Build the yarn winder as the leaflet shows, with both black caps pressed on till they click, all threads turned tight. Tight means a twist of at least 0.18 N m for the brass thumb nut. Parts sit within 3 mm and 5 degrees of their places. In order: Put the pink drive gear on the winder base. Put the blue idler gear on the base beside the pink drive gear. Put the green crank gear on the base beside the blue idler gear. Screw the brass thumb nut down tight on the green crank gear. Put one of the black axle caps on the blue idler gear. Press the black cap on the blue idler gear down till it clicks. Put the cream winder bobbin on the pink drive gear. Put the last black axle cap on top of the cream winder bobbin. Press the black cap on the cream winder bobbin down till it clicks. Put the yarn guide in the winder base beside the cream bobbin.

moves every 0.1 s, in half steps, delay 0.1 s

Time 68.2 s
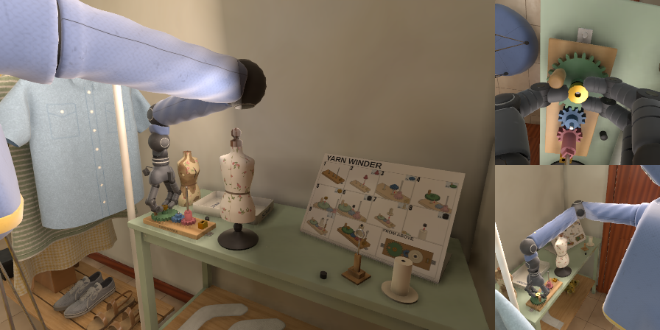C514 R420600497500600499533501594019t500476659i515518659m485518660e496485429

R499498498500400500500m500507500
R500498497500396500500t500498500
R500496497502396499500t500501500m500502500e496460508
R499498498500398500500
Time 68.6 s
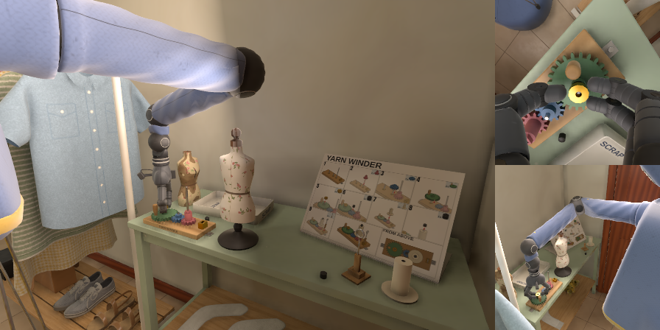C514 R420600497500600500460500592028t500473659i515523659m485524660e495478430

R500498500500398500500m500499500
R501498502500398500500e491462509
R501496502500402500500
R501498502500408500500
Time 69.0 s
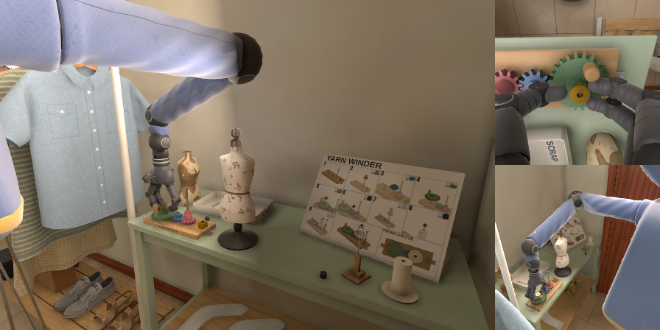C514 R421600497500600500413500549026t500475659i515523660m485524660e494471432

R500500500500410500500i500500501
R498498501500406500500e498484504
R498498501500402500500
R500498503500400500500e485466510
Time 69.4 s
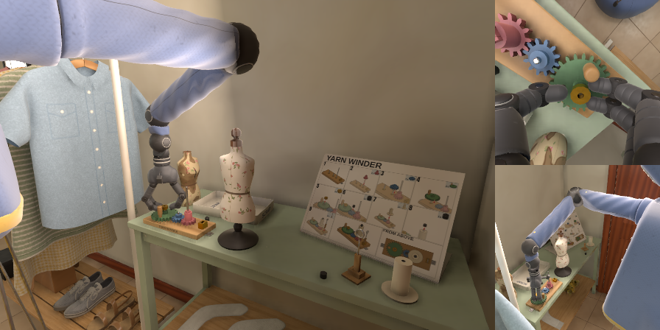C514 R421600498500600499403500474026t500475659i515523660m485524660e491464434

R500498503500398500500
R497496502500398500500e478454513
R497496502501398502500
R497498502501398502500
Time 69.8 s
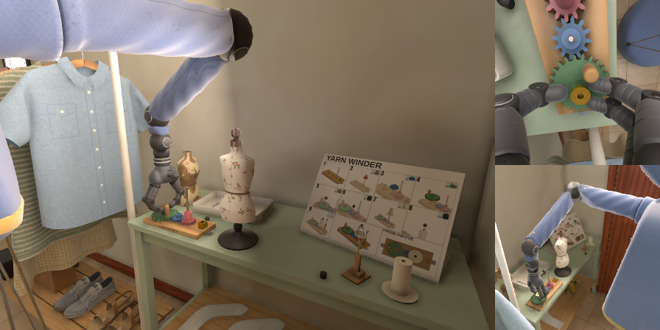C514 R421600498500600499439499421026t500475659i515524661m485524660e488457436

R496498501500396500500i500500499e470456517
R496498501502394499500
R496498501500394500500
R494498499500394500500e464458516
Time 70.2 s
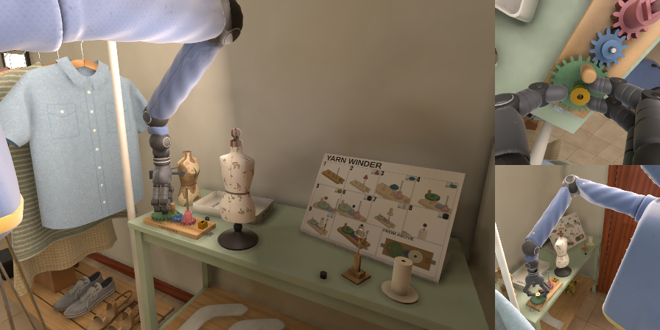C514 R421600499500600499511499401026t500475659i515523660m485524660e482447439

R497496502501392502500
R494498499501392502500
R496498498500392500500e454454515
R496498498500392500500
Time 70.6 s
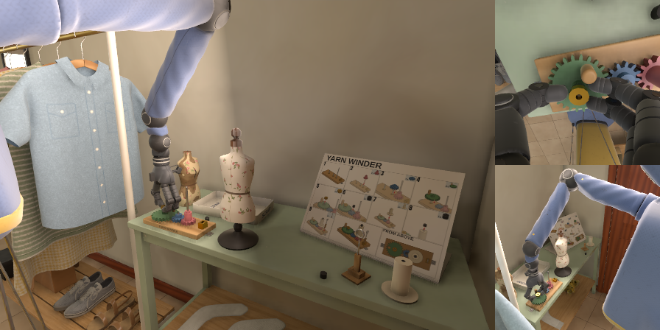C514 R420600499500600499584500446026t500475659i515524660m485524660e471435443

R494498499500394500500
R495498496501394502500e452462515
R497498495501392502500
R497498495500390500500
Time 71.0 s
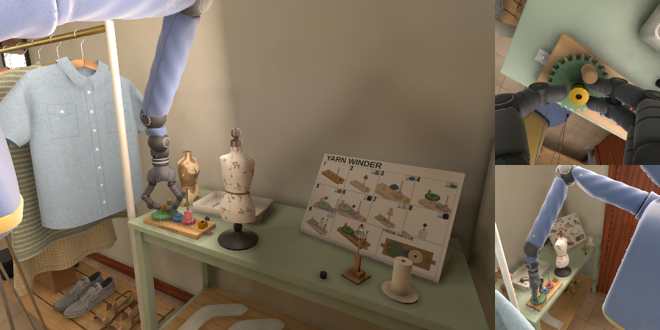C514 R419600498500600500599500511026t500475659i515524660m485524660e463428446

R498498497500394500500
R499496498500424500500
R499496498500466500500
R499498498
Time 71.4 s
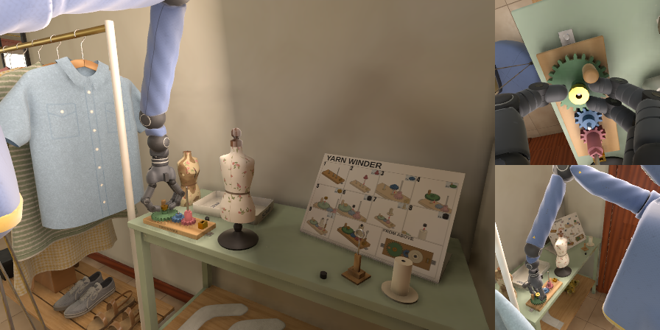C514 R419600498500600499573500568026t500475659i515524660m485524660e452421448

hold
Rt500502500i500499500m500498500
Rt500505500i500495500m500495500
R497496500500502500500e518512497
